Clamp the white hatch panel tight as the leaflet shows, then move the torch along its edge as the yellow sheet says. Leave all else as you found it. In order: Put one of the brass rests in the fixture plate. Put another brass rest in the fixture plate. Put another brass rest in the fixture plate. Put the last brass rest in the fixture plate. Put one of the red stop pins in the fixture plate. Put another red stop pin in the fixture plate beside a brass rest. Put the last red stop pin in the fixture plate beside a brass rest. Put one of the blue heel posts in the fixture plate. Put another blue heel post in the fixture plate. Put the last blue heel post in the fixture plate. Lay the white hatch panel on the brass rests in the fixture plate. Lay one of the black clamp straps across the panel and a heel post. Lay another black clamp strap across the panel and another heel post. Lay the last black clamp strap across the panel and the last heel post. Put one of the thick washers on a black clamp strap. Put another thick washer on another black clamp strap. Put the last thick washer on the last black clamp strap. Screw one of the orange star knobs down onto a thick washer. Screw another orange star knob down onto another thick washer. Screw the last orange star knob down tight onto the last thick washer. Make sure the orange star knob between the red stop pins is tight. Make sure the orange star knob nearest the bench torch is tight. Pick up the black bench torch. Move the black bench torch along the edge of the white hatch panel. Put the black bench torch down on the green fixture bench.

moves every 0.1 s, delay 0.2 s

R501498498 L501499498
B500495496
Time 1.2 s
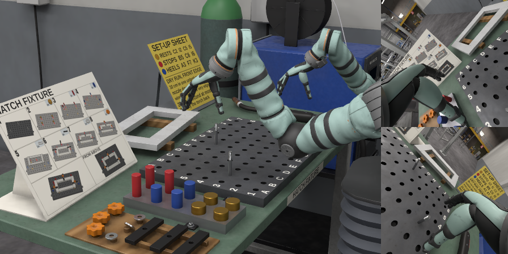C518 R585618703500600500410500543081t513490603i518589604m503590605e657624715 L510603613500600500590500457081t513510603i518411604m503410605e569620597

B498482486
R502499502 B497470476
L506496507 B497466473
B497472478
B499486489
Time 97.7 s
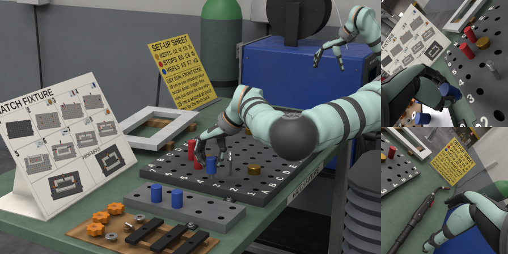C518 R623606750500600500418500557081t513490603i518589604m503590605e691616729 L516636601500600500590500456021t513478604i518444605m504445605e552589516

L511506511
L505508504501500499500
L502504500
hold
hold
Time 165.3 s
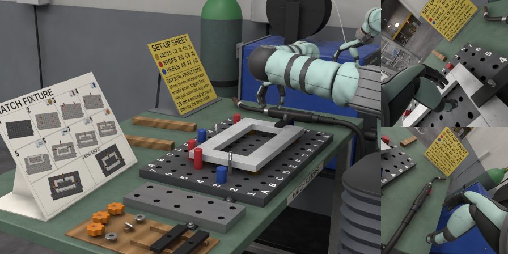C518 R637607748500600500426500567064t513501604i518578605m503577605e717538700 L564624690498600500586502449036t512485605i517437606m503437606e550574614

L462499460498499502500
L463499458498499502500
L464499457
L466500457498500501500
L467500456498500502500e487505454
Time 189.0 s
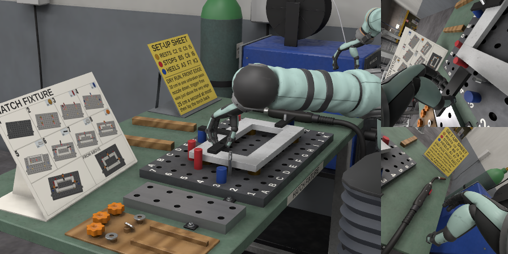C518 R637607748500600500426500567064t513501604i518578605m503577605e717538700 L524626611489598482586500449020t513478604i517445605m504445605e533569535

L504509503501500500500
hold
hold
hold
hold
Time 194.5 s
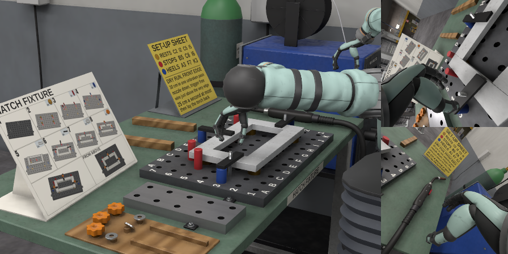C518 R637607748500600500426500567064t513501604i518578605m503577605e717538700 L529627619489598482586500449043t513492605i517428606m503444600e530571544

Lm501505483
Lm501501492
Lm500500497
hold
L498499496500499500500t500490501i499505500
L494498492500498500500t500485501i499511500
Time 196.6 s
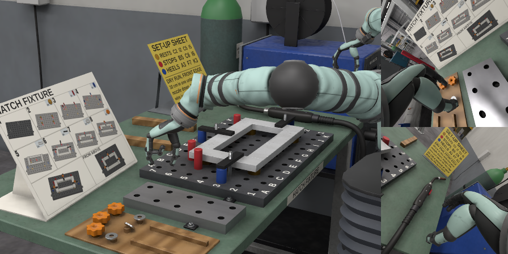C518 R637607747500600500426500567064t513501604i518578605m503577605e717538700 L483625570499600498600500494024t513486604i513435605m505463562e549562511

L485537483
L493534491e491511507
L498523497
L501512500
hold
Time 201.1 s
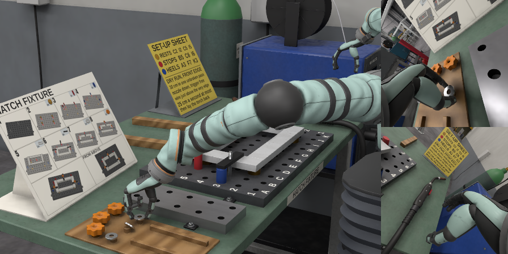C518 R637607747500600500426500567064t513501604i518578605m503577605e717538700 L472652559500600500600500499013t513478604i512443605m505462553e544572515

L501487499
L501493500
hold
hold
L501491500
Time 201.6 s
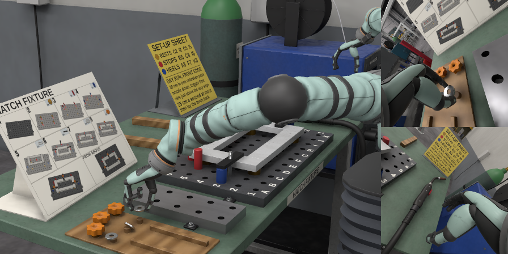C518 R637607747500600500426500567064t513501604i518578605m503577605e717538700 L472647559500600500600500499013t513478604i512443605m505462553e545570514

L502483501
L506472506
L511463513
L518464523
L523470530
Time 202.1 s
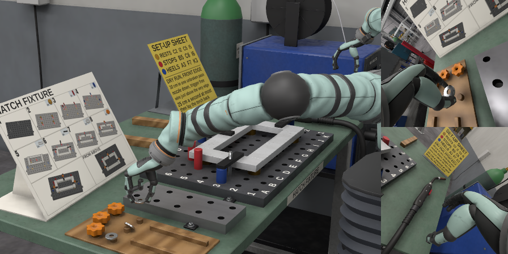C518 R637607747500600500426500567064t513501604i518578605m503577605e717538700 L473640560499600500600501499013t513478604i512443605m505462553e547567513

L524479531500505499500
L523488530500511499500
L525492533500514500500
L528495537500515500500
L531496540500514499500
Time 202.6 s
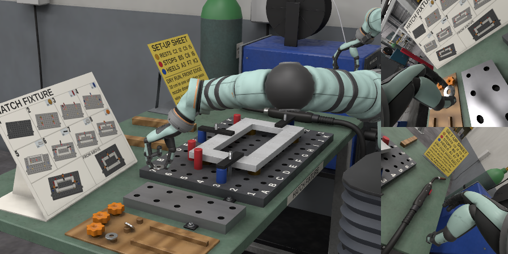C518 R637607748500600500426500567064t513501604i518578605m503577605e717538700 L483627574500600500600500494013t513478604i512443605m505462553e548563513

L533498542500512499500
L533499543501511500500e485507520
L533499544501511500500e484506522
L533498543500511499500t499490498
L533498543500511499500
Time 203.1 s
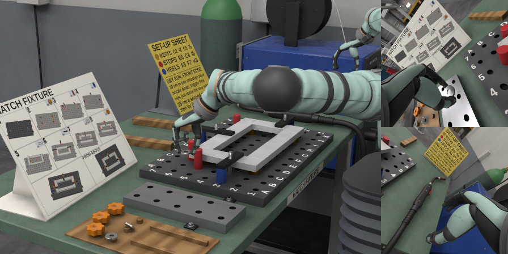C518 R637607747500600500426500567064t513501604i518578605m503577605e717538700 L500626598499600500594501467013t513478604i512443605m505462553e542566519

L533499543501511500500
L534499543501511500500
L533498543500511500500
L533498543500511500500
L533499543501511500500
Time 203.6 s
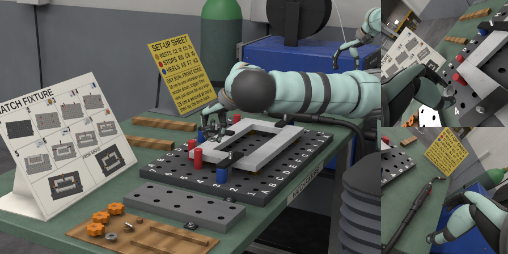C518 R637607748500600500426500567064t513501604i518578605m503577605e717538700 L519626622500600500585500448013t511478604i512443605m505462553e533571536

L533499542501511500500e494505545
L533499542500511500500
L533498542500511500500
L533499542501511499500
L533498542501511499500
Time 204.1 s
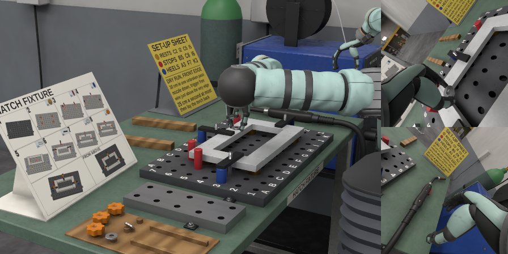C518 R637607748500600500426500567064t513501604i518578605m503577605e717537700 L535626644499600499574500433013t511478604i512443605m505462553e528575561

L532498542501511500500
L532499542501511500500
L533499542501511500500t502490498
L532498542501512500500
L529499538501514500500
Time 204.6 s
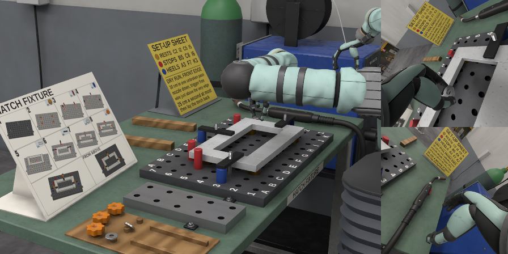C518 R637607748500600500426500567064t513501604i518578605m503577605e717537700 L554626671500600499557499418013t511478604i512443605m505462553e532578586

L526500534502516499500
L523500530502513499500
L522501529501509500500
L523505530501505500500
L522509530
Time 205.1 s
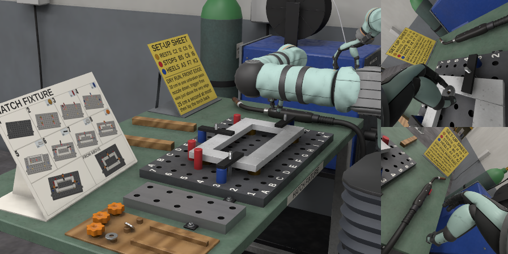C518 R637607748500600500426500567064t513501604i518578605m503577605e717537700 L570626692500600499534499406013t513478604i512443605m505462553e542581605

L515511520
L506511508
L501506500
L499501498
hold
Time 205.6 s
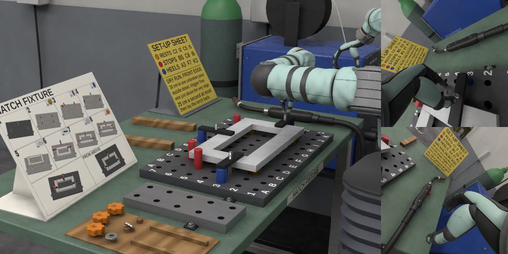C518 R638607748500600500426500567064t513501604i518578605m503577605e717537700 L580632705500600499530499405013t513478604i512443605m505462553e552585616

hold
hold
hold
L499498497
hold
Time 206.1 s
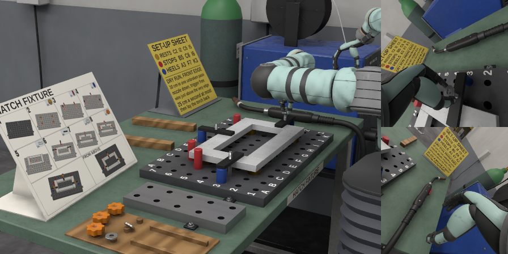C518 R638607748500600500426500567064t513501604i518578605m503577605e717537700 L580633705500600500530500405013t513478604i512443605m505462553e552586616

hold
hold
hold
L500501498
L500503498
L501504498
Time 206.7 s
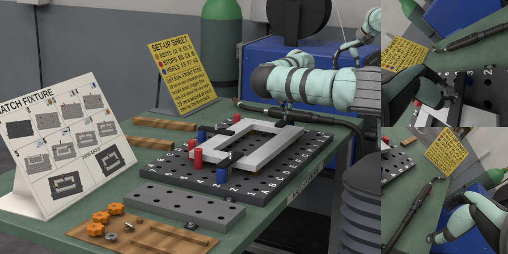C518 R637607748500600500426500567064t513501604i518578605m503577605e717537700 L579632705500600500530500405013t513478604i512443605m505462553e552586616

L501505498
L500506498
L500506498
L500503499
hold
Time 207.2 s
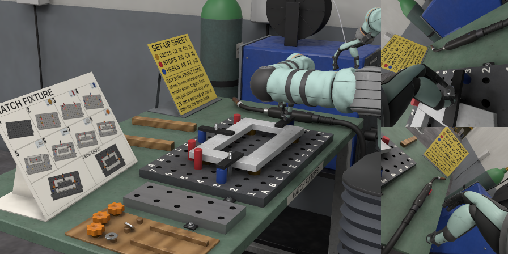C518 R637607748500600500426500567064t513501604i518578605m503577605e717537700 L579635705500600500530500405013t513478604i512443605m505462553e552588616

hold
Lt500493498i501508498
Lt500497500i500503500
Lt500501500i500499500
Lt500501500
Lt500502500i500498500
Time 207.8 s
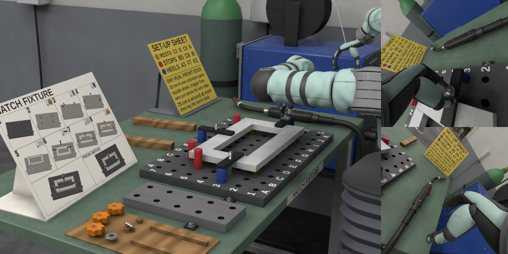C518 R637607748500600500426500567064t513501604i518578605m503577605e717537700 L579637705500600500530500405014t512479604i512443605m505462553e552589616

Lt500502500i500498500
Lt500506500i500494500m500500501
Lm500501505
Lm500500505
Lm500500505
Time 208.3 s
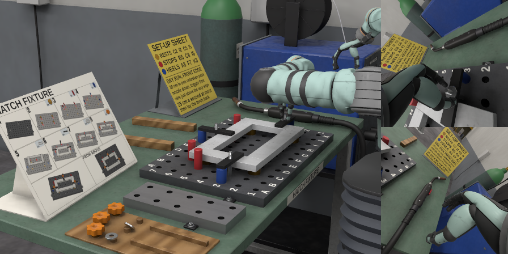C518 R637607748500600500426500567064t513501604i518578605m503577605e717537700 L579637705500600500530500405017t512481605i512440606m505462553e552589616

Lm500500505
hold
Lm500501503
hold
L501498498
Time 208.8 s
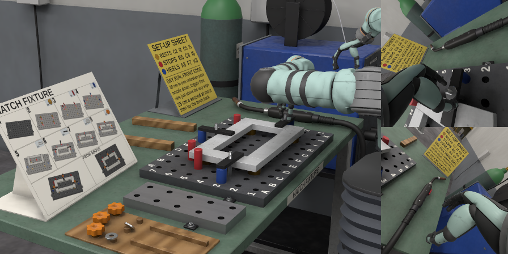C518 R637607748500600500426500567064t513501604i518578605m503577605e717537700 L579637705500600500530500405024t512486605i512435605m505463561e552589616

L500492498
L500486498
L498480495
L494477490
L486481478
L477487467500499500500
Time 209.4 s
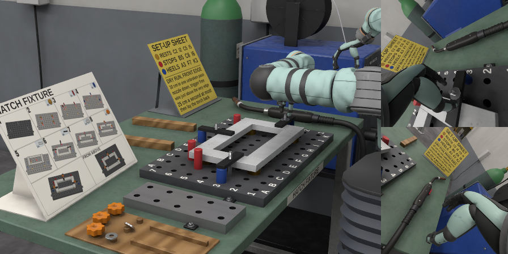C518 R637607748500600500426500567064t513501604i518578605m503577605e717537700 L579632704500600500530500405024t512486605i512435605m505464562e551586615

L471491459498497502500
L469494456497494504500e477487468
L470497456496493504500
L470498456496494504500
L469498456497495504500
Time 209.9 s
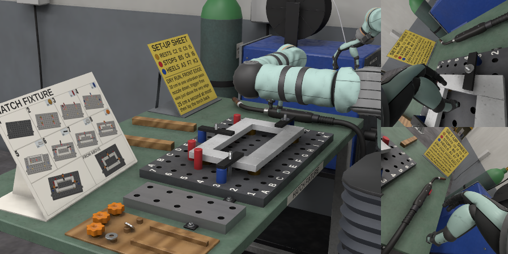C518 R637607748500600500426500567064t513501604i518578605m503577605e717538700 L566626687497600499535500406024t512486605i512435605m505464562e538580600

L469499456497495503500
L468500456497495503500
L468499455497496503500
L469499455497496503500
L469499455497495503500
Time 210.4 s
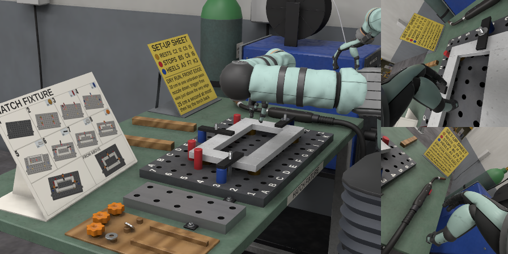C518 R637607748500600500426500567064t513501604i518578605m503577605e717538700 L549625663490599494544499410024t512486605i512435605m505464562e530577578

L469499456497495503500
L469499456497496503500
L469500456497496503500
L468499456497495503500
L469499456498495503500
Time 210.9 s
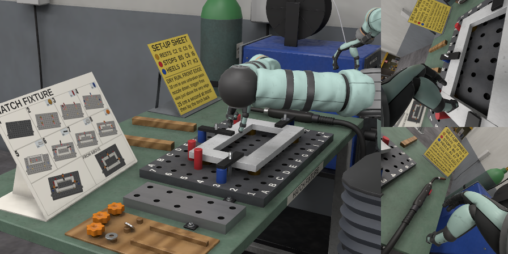C518 R637607748500600500426500567064t513501604i518578605m503577605e717538700 L532625639485598489551498414024t512486605i512435605m505464562e528574552

L469499456498495503500
L469499456497496503500
L470499457497496503500
L470499457498495503500
L469499457498495503500
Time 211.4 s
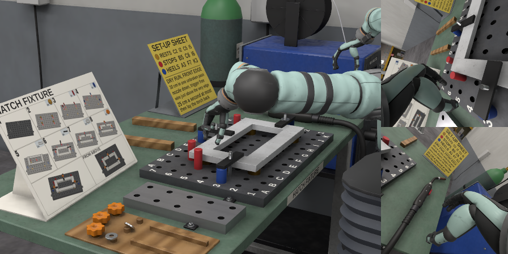C518 R637607748500600500426500567064t513501604i518578605m503577605e717538700 L514626615481597484558497419024t512486605i512435605m505464562e535570529

L469499457498496503500
L470498457498496503500
L470498457498495503500
L470499457498495504500
L470499457497495504500
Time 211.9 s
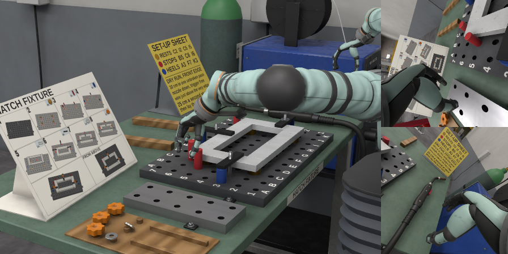C518 R637607748500600500426500567064t513501604i518578605m503577605e717538700 L497626591478595479565498424024t512486605i512435605m505464562e545564515

L470500457497495504500
L470504458497493505500
L471508459497492505500
L472515461498495504500
L475523464
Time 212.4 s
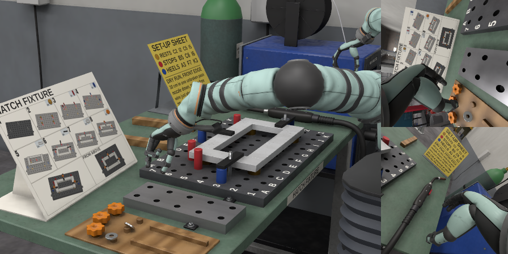C518 R637607747500600500426500567064t513501604i518578605m503577605e717538700 L480627567474592472573499431024t512486605i512435605m505464562e551561509

L481531473
L488534483
L495527492
L500517498e494506505
L502507500
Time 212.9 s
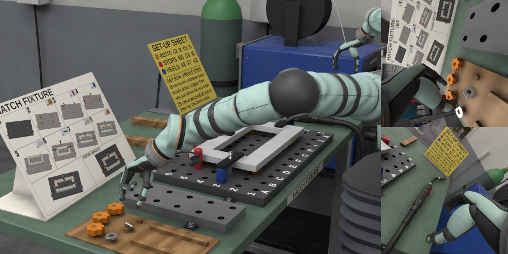C518 R637607747500600500426500567064t513501604i518578605m503577605e717538700 L467641550472591469576500434024t512486605i512435605m505464562e549566510

L502500501
hold
hold
hold
hold
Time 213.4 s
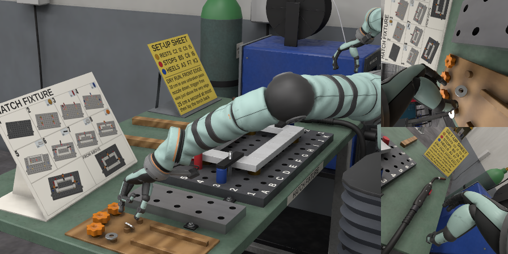C518 R637607747500600500426500567064t513501604i518578605m503577605e717538700 L467646550472591469576501434024t512486605i512435605m505464562e548568511

hold
L501498501
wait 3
L502502500
L502506500501501500500
L501512499
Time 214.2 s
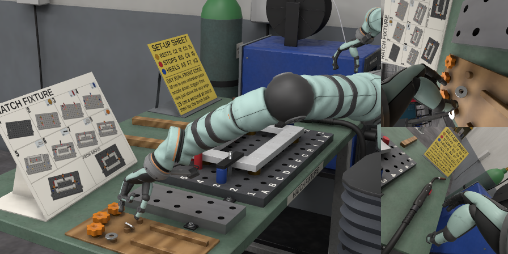C518 R637607747500600500426500567064t513501604i518578605m503577605e717538700 L467646550472591469576501434024t512486605i512435605m505464562e548568511

L501516499501501499500
L501513499
L501508500
hold
hold
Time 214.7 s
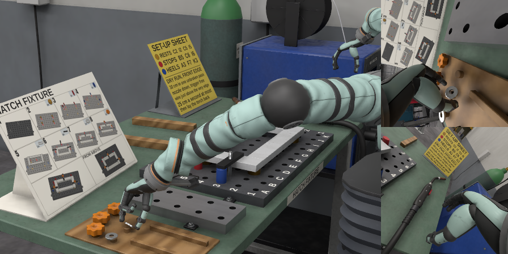C518 R637607747500600500426500567064t513501604i518578605m503577605e717538700 L467653550473592470574501433024t512486605i512435605m505464562e546571512

hold
hold
L501499500t500497500i500503500
Lt500491500i500509500
Lt500495500i500506500
L501498499t501494499i501506499m500500499
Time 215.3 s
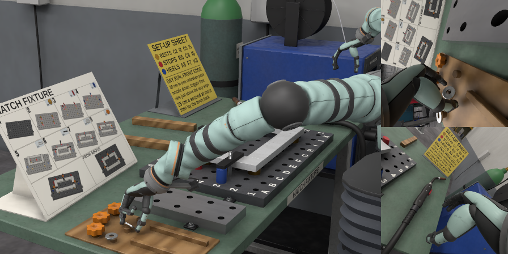C518 R637607747500600500426500567064t513501604i518578605m503577605e717538700 L467654550473591470575501433023t512485605i512436605m505464562e546572512

Lt500499500i500503500m500500501
Lt500496500i500505500
Lt500498500i500503500m500500501
Lt501494498i501507498m500500498
Lt501490497i502510497
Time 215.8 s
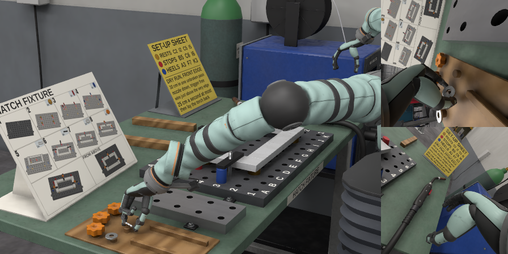C518 R637607747500600500426500567064t513501604i518578605m503577605e717538700 L467654550473592470575501433014t513480605i512442606m505464562e546572512

Lm500500497
Lt500489498i501510498m500500497
hold
Lt501489498m500500497
Li501511497
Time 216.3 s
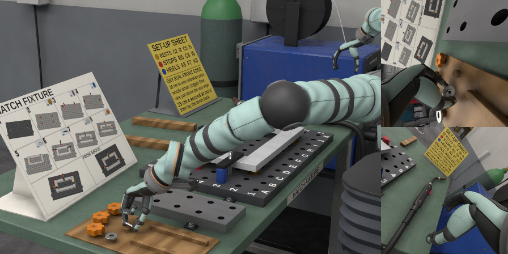C518 R637607747500600500426500567064t513501604i518578605m503577605e717538700 L467654550473591470575501433012t513479604i513444605m505464559e546572512

hold
Lm500500497
hold
hold
hold
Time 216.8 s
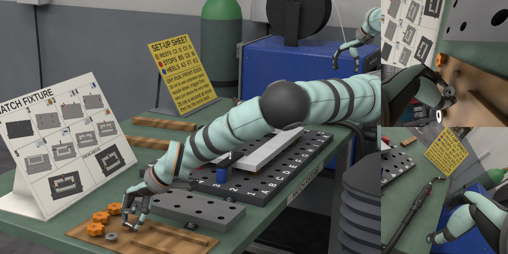C518 R637607747500600500426500567064t513501604i518578605m503577605e717538700 L467654550473591470575501433012t513478604i512444605m506464556e546572512

Lm500499499
L501497500
L501493500
L501489500
L501486500
L501485500
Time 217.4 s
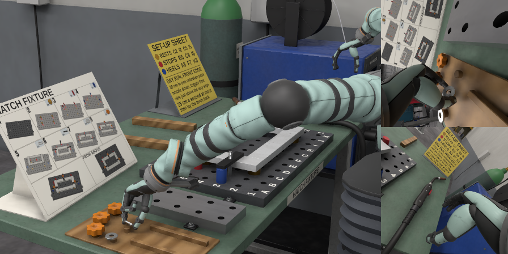C518 R637607747500600500426500567064t513501604i518578605m503577605e717538700 L467652550472591470574501433013t513479604i512444605m506463554e546571512

L501489500
hold
hold
hold
L501492500
L502484501
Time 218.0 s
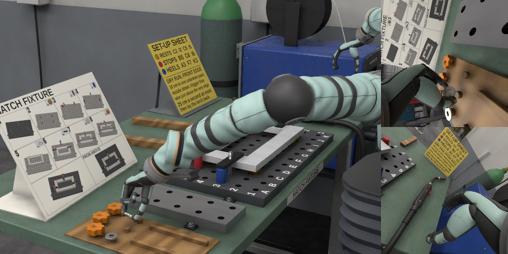C518 R637607747500600500426500567064t513501604i518578605m503577605e717538700 L467648550473591470575501433013t513479604i512444605m506463554e547569511

L504473506
L507463513t500489497m500499499
L511463524
L515468533
L515477535502503496500
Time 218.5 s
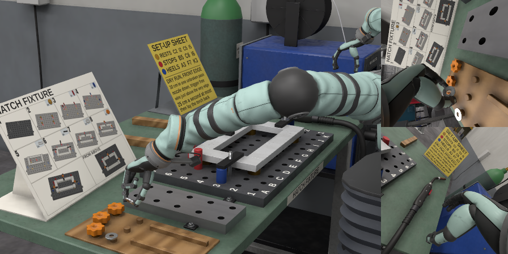C518 R637607747500600500426500567064t513501604i518578605m503577605e717538700 L468637553472591470574501433013t513479604i512444605m506463553e550564510

L514485534505507492500
L515490536506509490500
L517493540506509489500
L519496544506508489500
L520498547505507491500
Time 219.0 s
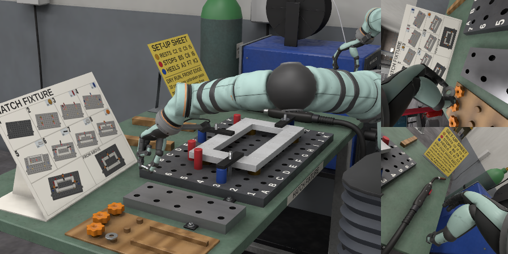C518 R637607748500600500426500567064t513501604i518578605m503577605e717538700 L476626573479595477569498427013t512478604i512444605m506462553e548563512

L520498548505507492500e484505521
L520498548505507492500
L521498547505507492500
L521499547505506492500
L520498547505506492500
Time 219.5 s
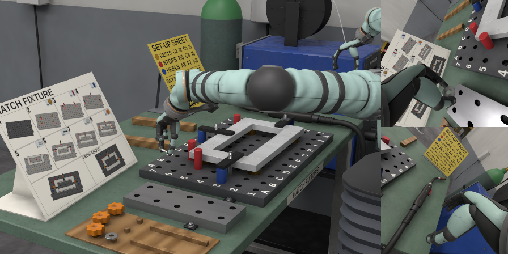C518 R637607748500600500426500567064t513501604i518578605m503577605e717538700 L487626599494599489557494418013t512478604i512444605m506462553e539567522

L520498547505507492500
L520498548505507492500
L520499548505506492500
L520499547505506492500
L521498547505507492500
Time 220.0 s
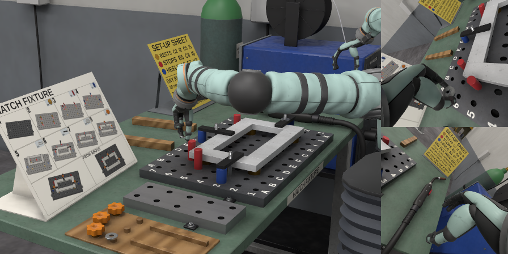C518 R637607748500600500426500567064t513501604i518578605m503577605e717538700 L497626623507600496546493411013t512478604i512444605m506462553e531572538

L521499548506507492500
L520499547506507492500
L518499543506508491500e500513538
L516500539507508490500e502515538
L515501536506507491500e504516537
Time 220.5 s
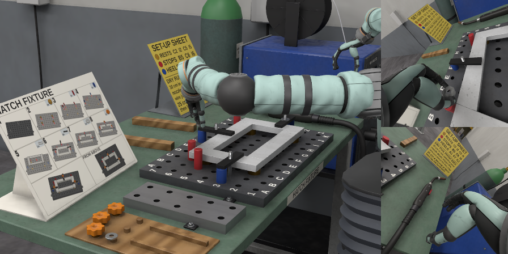C518 R637607748500600500426500567064t513501604i518578605m503577605e717537700 L510626653525597503532495405013t512478604i512444605m506462553e528580559

L515503534505506493500e506514537
L515506535503503496500
L515509533
L510512521
L504511508
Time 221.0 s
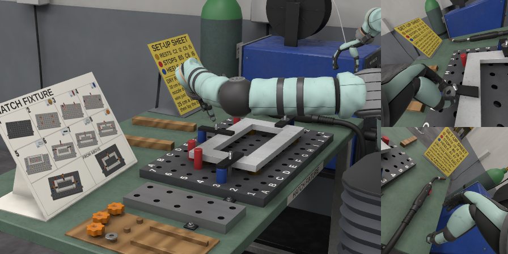C518 R637607748500600500426500567064t513501604i518578605m503577605e717537700 L519628675540591507519500402013t512478604i512444605m506462553e530586580

L501506501
L500501498
hold
hold
hold
